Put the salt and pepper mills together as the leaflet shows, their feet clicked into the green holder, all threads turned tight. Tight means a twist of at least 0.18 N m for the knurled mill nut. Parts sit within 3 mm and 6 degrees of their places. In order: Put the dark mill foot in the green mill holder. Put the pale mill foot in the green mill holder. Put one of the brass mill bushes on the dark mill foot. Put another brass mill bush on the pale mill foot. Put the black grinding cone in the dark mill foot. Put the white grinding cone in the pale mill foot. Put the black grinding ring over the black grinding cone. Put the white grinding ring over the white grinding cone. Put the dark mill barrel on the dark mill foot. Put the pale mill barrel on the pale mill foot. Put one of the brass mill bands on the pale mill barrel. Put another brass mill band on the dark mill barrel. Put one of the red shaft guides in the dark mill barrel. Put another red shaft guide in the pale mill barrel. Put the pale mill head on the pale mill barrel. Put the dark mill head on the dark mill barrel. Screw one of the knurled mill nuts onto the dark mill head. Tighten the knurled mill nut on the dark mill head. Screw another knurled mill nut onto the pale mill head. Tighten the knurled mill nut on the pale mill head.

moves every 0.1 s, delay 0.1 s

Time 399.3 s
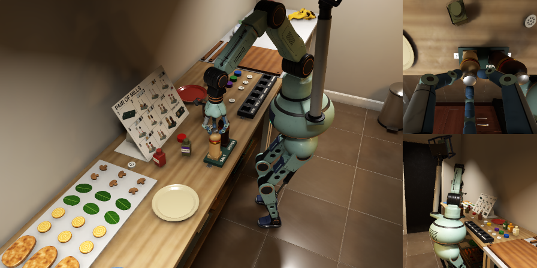C539 R516726544500600499583500556033t500475646i522512646m479512647e571621595

hold
R500499500500501501500t500504500i496498500
R500499500500502501500t500504500i496498500m505497500
R500500500500502500500t500504500i496498500m501500499
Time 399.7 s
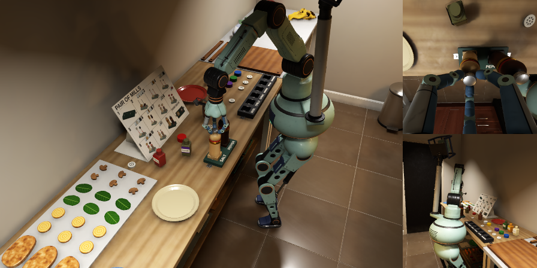C539 R516726544499600500584500554025t500479646i518510646m482510647e571620595

R500500500500505499500t500499500i496498500m501500499
R500500500500524500500t500502499i497498499m505497498
R500501500500544500500t500507497i492495496m511493495
R500500500500553500500t500511496i488494493m515491493
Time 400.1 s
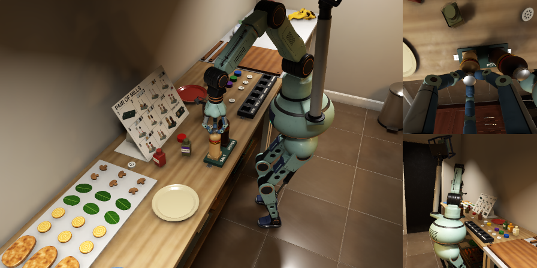C539 R516726544500600500595500530023t500480646i517508647m484510647e571621595

R500500500500554500500t500511495i486494492m516490492
R500500500500556500500t500511495i484494492m517489491
R500500500500556500500t500511495i484494492m517488490
R500500500500555500500
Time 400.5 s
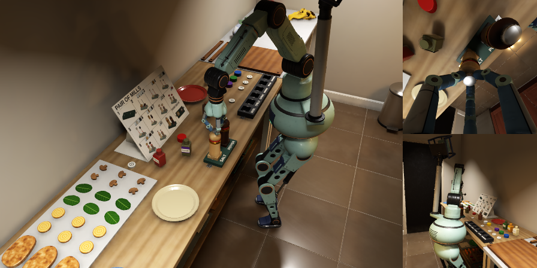C539 R516726544500600500587501451020t500482646i516507646m485510647e571621595

R500499500500556499500
R499499500500556499500
R499500500500556500500
R500500500500555500500
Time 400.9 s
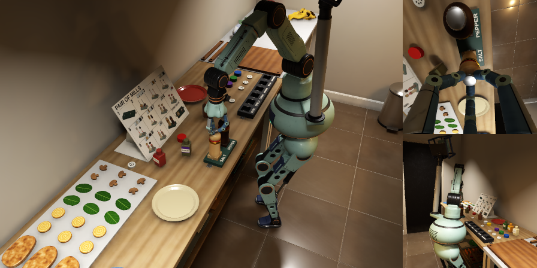C539 R516726544500600500520500402020t500482646i516507646m485510647e571621595

R500499500500554500500i483495492
R499500501500555500500
R500500501500555500500
R500499501500555500500
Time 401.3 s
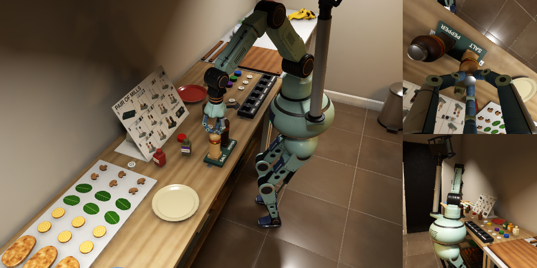C539 R516726543500600500442500419020t500482646i516507646m485510647e571621595

R500500501500556500500
R500500501500555500500
R500500501500554500500
R500500501500556500500i483496492
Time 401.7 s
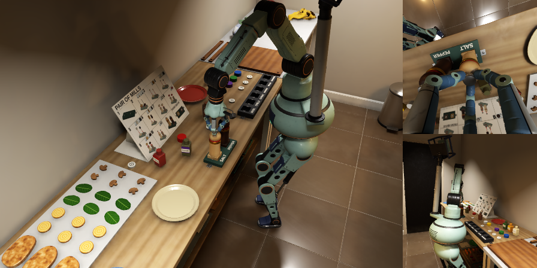C539 R516726543500600500401500490020t500482646i516507646m485510647e571621595

R500500501500555500500
R500500501500555500500
R500500501500554500500
R500500501500555500500
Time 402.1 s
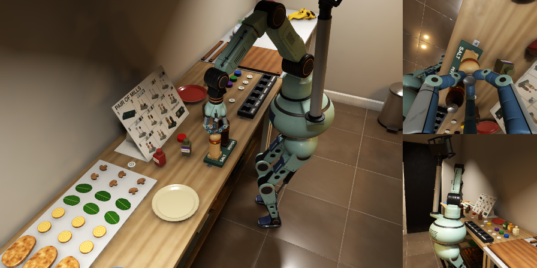C539 R516726543500600501426499567020t500482646i516507646m485510647e571621595

R501500501500555500500
R501500500500556500500
R500500500500555500500
R500500500500554500500i483497492m517488490
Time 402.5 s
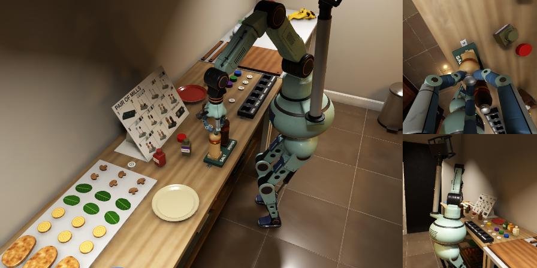C539 R516727544500600501501499600020t500482646i516507646m485510647e571621595

R501500500500550500500
R501500500500531500500
R500500500500511500500
hold
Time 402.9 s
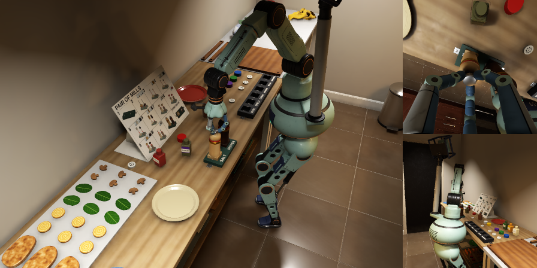C539 R516727544500600501556499583020t500482646i516508646m485510647e570621595

Rt500507497i488500496m513491493
Rt500506498i491499497m510493495
R501500500500499500500t500502499i497500499m503498498
R501500500500494500500t500499500i501500500m499500500
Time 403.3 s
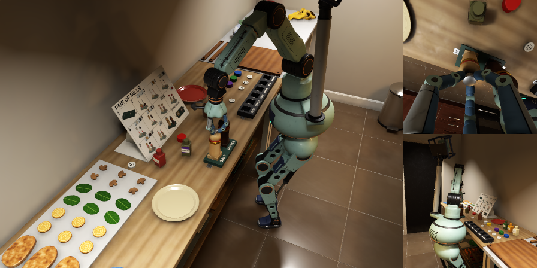C539 R516726544500600501556499583021t500482646i516508646m484510647e571621595

R500500500500475500500t500497500i502501500m498501500
R500500500500455500500t500495500i504502500m496503500
R500500500500446500500
R500500500499445500500t500498500
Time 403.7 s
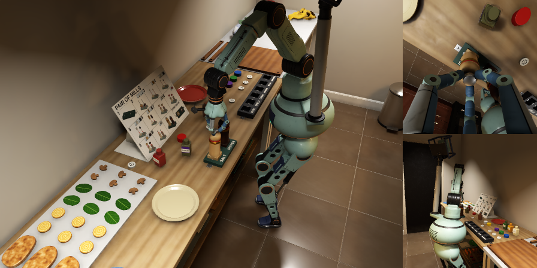C539 R516726544500600501513499599028t500477646i519510646m481511647e571621595

R500500500499444500500i502502500m498501500
R500500500500445500500t500499500
R500500500500446500500
R500500500500446500500
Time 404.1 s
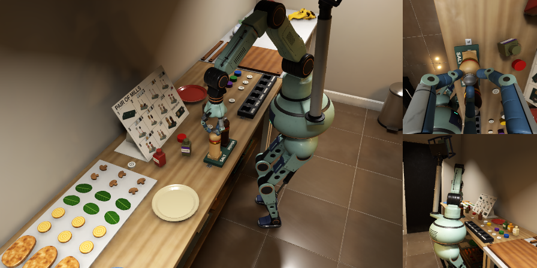C539 R516727544500600500435500576032t500476646i521511646m479513647e571621595

R500500500500444500500
R500500500500445500500i500501500
R500500500500445500500
R500500500500445500500
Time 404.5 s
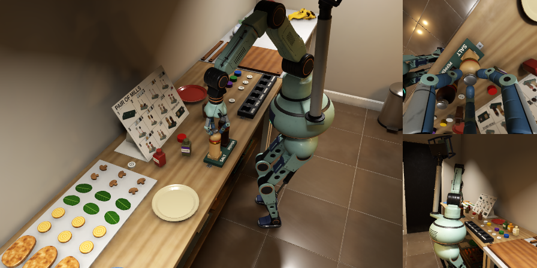C539 R516727544500600500400500502033t500475646i521512646m479513647e571621595

R500500500500446500500
R500500500500445500500
R500500500500444500500
R500500500500445500500
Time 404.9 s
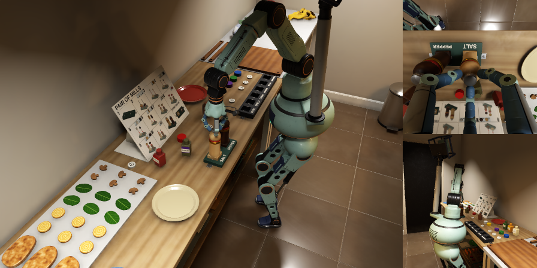C539 R516727544500600500431500427033t500475646i521513646m479513647e571621595

R500500500500445500500
R500500500500445500500
R500500500500445500500
R500500500500445500500
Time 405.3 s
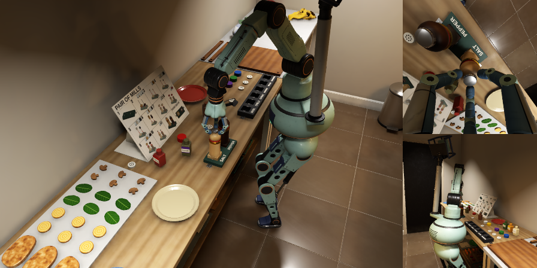C539 R516727544500600500508500400033t500475646i521513646m479513647e571621595

R500500500500445500500
R500500500500446501500
R500500500500445501500
R500500500500445500500
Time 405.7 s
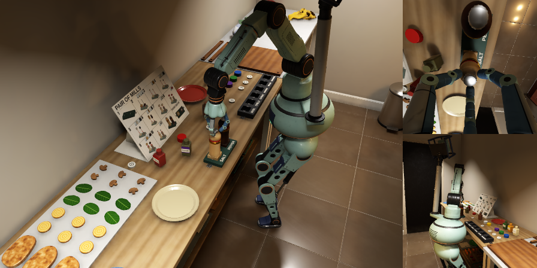C539 R516727544500600500579501439033t500475646i521513646m479513647e571621595

R500500500500444500500
R500500500500444500500
R500500500500445500500
R500500500500449500500
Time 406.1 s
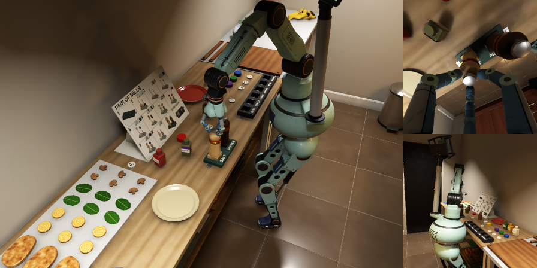C539 R516727544500600500598500519033t500475646i521513646m479513647e571621595

R500500500500469500500
R500500500500489500500
hold
hold
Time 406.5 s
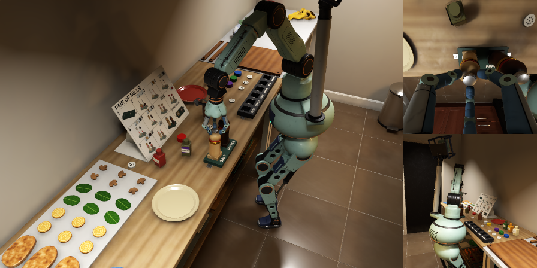C539 R516727544500600501584500555033t500475646i521513646m479513647e571621595

R500499500500501500500t500504500i496497500m505497500
hold
R500500500499502500500t500504500m505496499
Rt500504500i496498500m505496499
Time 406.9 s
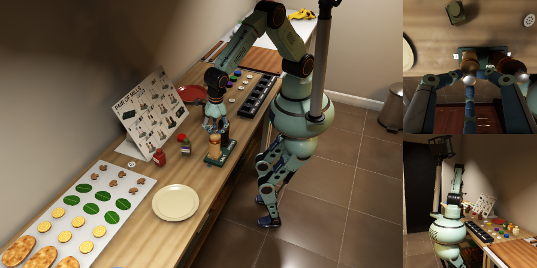C539 R516726544500600500584500554026t500478646i518510647m482511647e571621595

R499500501500501500500t500504500i496498500m501499499
R499500500500505500500t500499500i496498500
R500500500500524500500t500503499i496498498m505497498
R500500500500544500500t500507497i491495495m511493495
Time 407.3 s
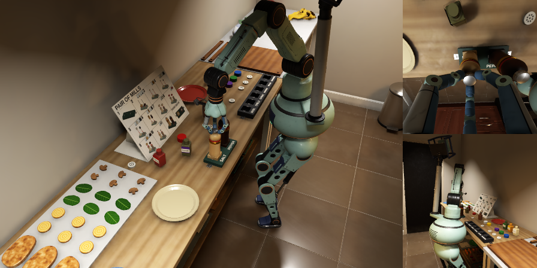C539 R516726544500600500589500546024t500480647i516509647m483511647e571621595

R500500500500553500500t500511495i488494493m514491493
R500500500500556499500t500511495i486494493m514489492
R500499500500555499500t500511495i485494492m515488491
R500499500500555500500t500511495i484494492m516488491
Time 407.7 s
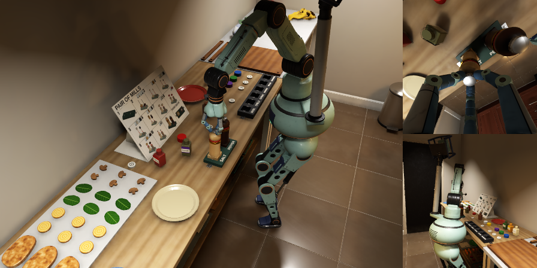C539 R516727544500600500595500469020t500482646i516507646m485511646e571621595

R500499500500555500500
R500499500500556499500i483495492
R499499500500555499500
R499499500500556500500m515487491
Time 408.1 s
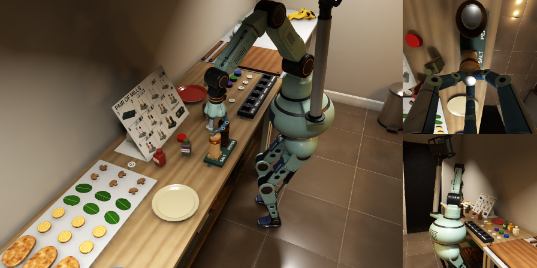C539 R516727544500600500540500408020t500482646i516507646m485510646e571621595

R500499500500554500500
R500499500500554499500
R499500501500556499500
R499500501500555500500i483496491m515487490
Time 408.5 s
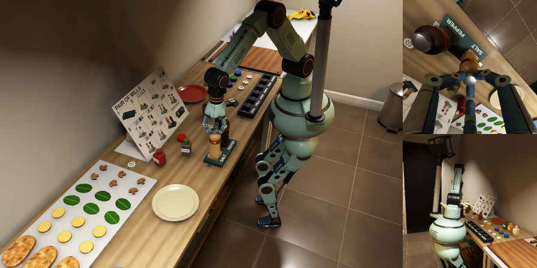C539 R516727543500600500459500409020t500482646i516507646m485510647e571621595

R499499501500555500500
R499499501500555499500
R500500501500556499500
R500500501500556500500
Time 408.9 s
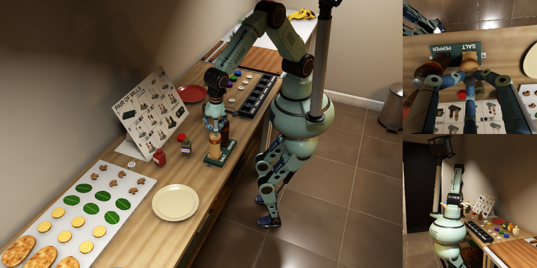C539 R516727543500600500405500470020t500482646i516508646m485510646e570621595

R500499501500554500500
R500499501500555500500
R500500501500555500500i482497492m514487491
R500500501500556500500
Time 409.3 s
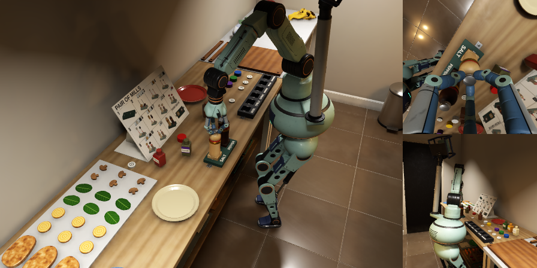C539 R516727543500600500414500551020t500482646i515508646m484510646e570621595

R500499501500555500500
R501499501500556500500
R501500501500556500500
R501500501500556500500
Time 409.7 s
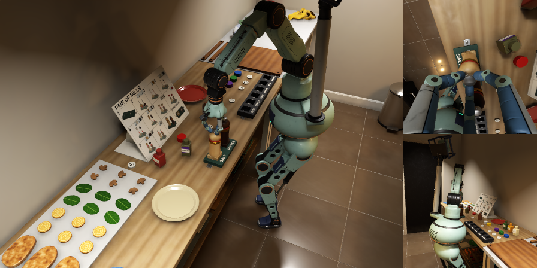C539 R516727543500600500480500598020t500482646i514509646m484509647e571621595

R501500501500555499500
R501500500500551499500
R501500500500532500500
hold
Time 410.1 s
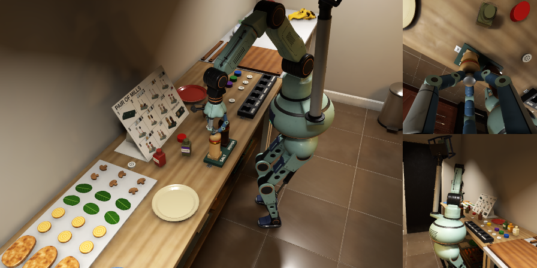C539 R516727544500600500554500584020t500482646i514509646m483509647e570621595

R501499500500502500500
Ri485496492m516489491
hold
Rt500509496i488497494m513491493
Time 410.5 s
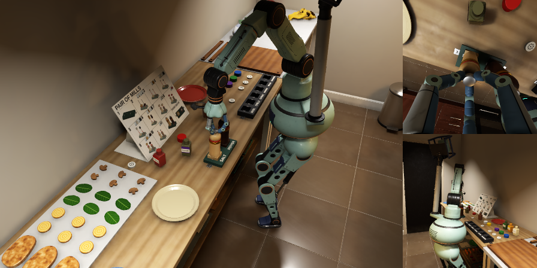C539 R516727544500600500558500582020t500482646i514509646m483509647e571621595

R501500500500498500500t500503499i496499498m504497498
R501500500500493500500t500499500i501501500m499500500
R501500500500475500500t500497500i503502500m497501500
R501500500500455500500t500495500i504502500m496502500
R500500500500447501500
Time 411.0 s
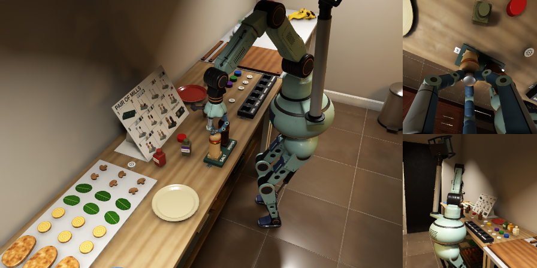C539 R516727544500600500534500594025t500479646i517510646m481509647e571621595

R499500500500446501500t500498500i502501500
R500500500500445500500i502501500m499502500
R500500500500444500500i502501500
R500500500500444501500t500499500i502501500
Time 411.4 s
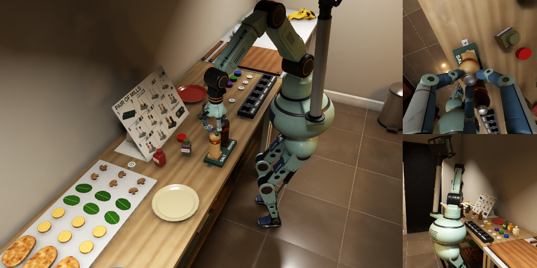C539 R516727544500600500453500588031t500476646i519511646m479512647e571621595

R500500500500446501500
R500500500500444500500
R500500500500444500500
R500500500500445500500i501500500
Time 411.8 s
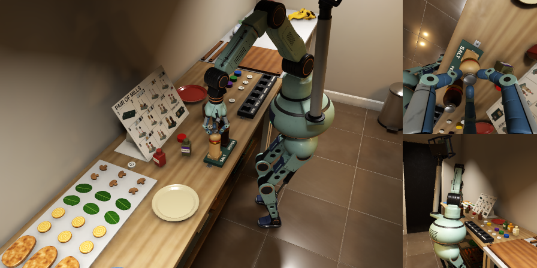C539 R516727544500600500403500524033t500475646i521512646m479512647e571621595

R500500500500444500500
R500500500500445500500
R500500500500446501500
R500500500500445501500
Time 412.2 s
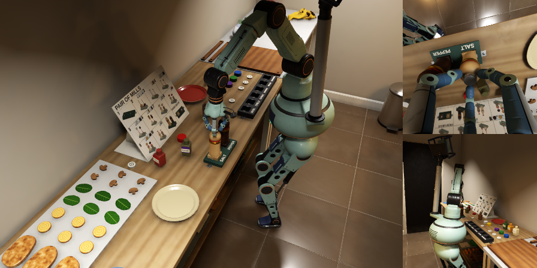C539 R516727544500600500417500444034t500475646i522512646m479512647e571621595

R500500500500444500500
R500500500500444500500
R500500500500445500500
R500500500500445501500
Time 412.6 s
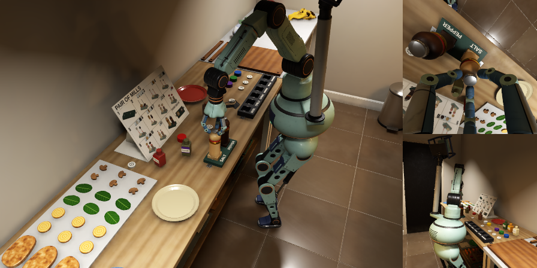C539 R516727544500600500486500401034t500475646i522512646m479512647e571621595

R500500500500445501500
R500499500500445500500
R500500500500444500500
R500500500500445501500
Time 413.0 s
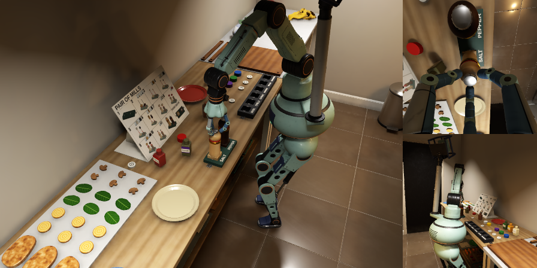C539 R516727544500600500564500423034t500475646i522512646m479512647e571621595

R500500500500444501500
R500500500500445500500
R500500500500445500500
R500500500500445501500
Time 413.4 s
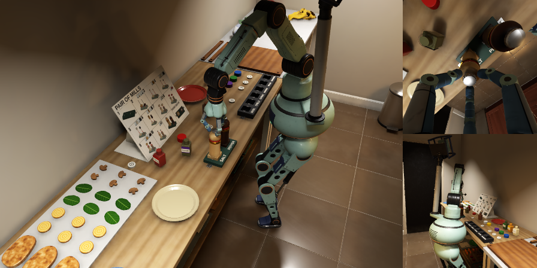C539 R516727544500600500600500497034t500475646i522512646m479512647e570621595

R500500500500449501500
R500500500500469500500
R500500500500489500500
hold
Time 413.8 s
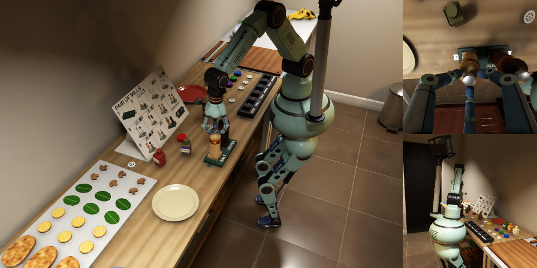C539 R516727544500600500585500553034t500475646i522512646m479512647e571621595

hold
Rt500504500i496498500m505497500
R500500500500501500500
R499500500500502500500t500504500
Rt500504500i496498500m505497499
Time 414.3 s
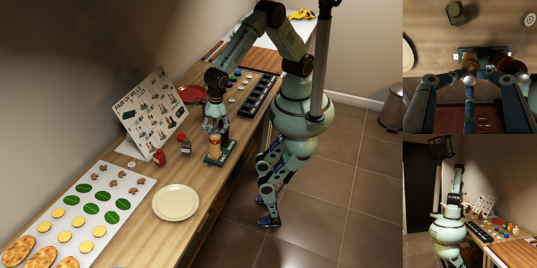C539 R516727544500600500585500553027t500478646i519511646m482511647e571621595

R500500500500501500500t500504500i496498500m501499499
R500500500500505500500t500504500
R500500500500525500500t500501500i499500500m502498499
R500500500500546499500t500506497i492496496m510494495
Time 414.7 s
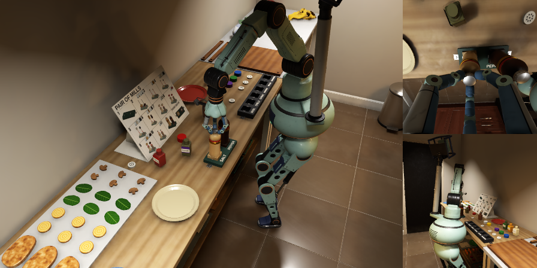C539 R516727544500600500589500545023t500481647i517509647m482511647e571621595

R500500500500555499500t500512494i485492491m518489491
R500500500500556500500t500516491i480489487m522486487
R500499500500556500500t500515492i481489488
R500499500500557500500m519487488
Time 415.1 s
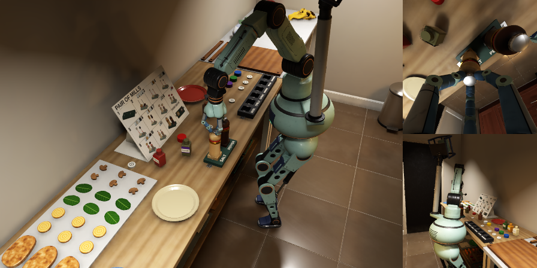C539 R516727544500600500594500466020t500482646i515509646m485510646e571621595

R499499501500557499500i481490489
R500499501500557499500
R500499500500557499500m519486489
R500499500501557500500
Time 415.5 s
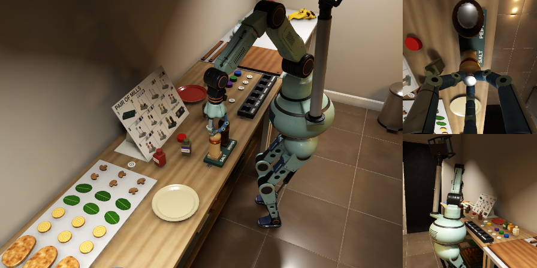C539 R516727544500600500535500406020t500482646i515509646m485510646e570621595

R500499501501557500500
R500499501500557499500
R500499501500557499500
R500499500500558500500
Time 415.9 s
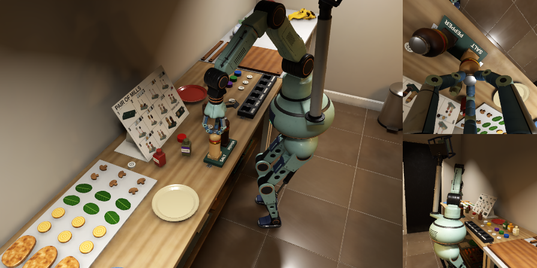C539 R516727544500600500452500412020t500482646i516509646m485510646e570621595

R500499500500557500500m518485489
R500499500500555499500t500513494i483492491m514487491
R500499500500545499500t500510496i485494493m511489493
R500499500500534500500i485495493m511489493
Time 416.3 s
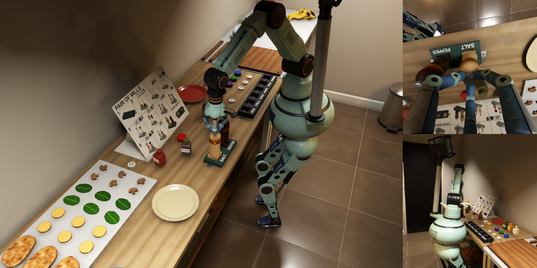C539 R516727544500600500403500476020t500482646i517508646m485510646e570621595

R500499500500528500500t500511495
R500499500499526500500t500512494i483495492m512489492
R500499500499526500500t500514493i481494490m514487491
R500499500500527500500t500515493i479493489m516487490
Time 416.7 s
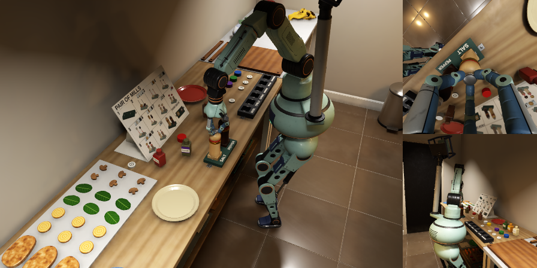C539 R516727544500600500402500518020t500481646i517507646m485509646e570621595

R500499500500527500500t500516492i478493488m517487489
R500499500500525500500
R499499500500519500500
R499499499500513500500i477494488m515486489
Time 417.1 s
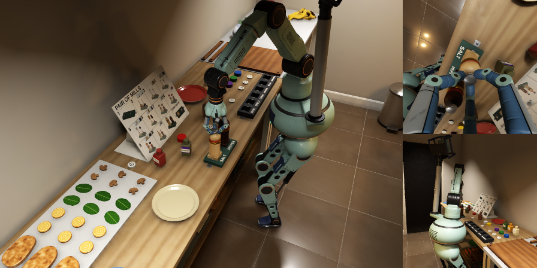C539 R516727544500600500415500553020t500482646i517507646m486510646e570621595

R499499500500510500500
R499499500500509500500i477496488m515483489
R500499501500509500500
R500499501500509500500
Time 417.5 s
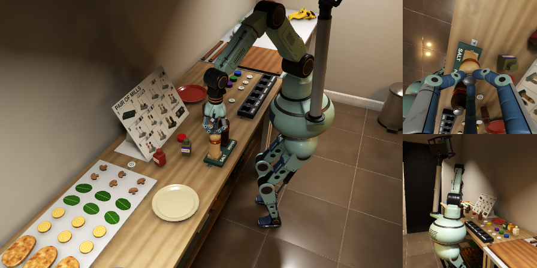C539 R516727543500600500424500565019t500482646i516505646m486511646e570621595

R500499501500509500500i477498489m515482489
R500499501500509500500
R500499501500509500500i477500489m514480489
R500499501500510500500
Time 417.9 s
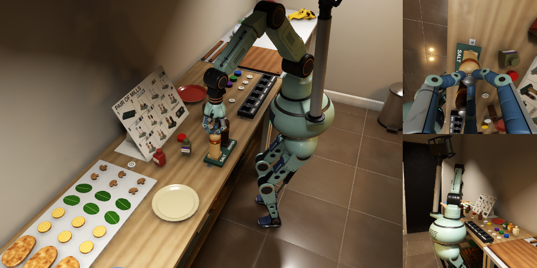C539 R516727543500600500433500575019t500482646i516504645m486511646e570621595

R500500500500500500500
Rt501515492i476502489m513479488
hold
hold
